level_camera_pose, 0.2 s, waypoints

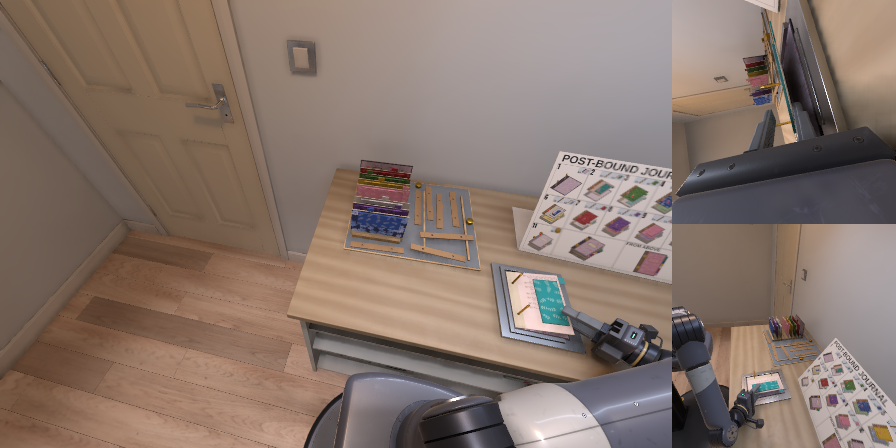R 566 681 274, -64 22 73, 27 96 -6, 28. Base. Camera 732, 0 77 64, 100 0 0
R641670318436522573527596494028 B500500500

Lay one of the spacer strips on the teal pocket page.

R645670318
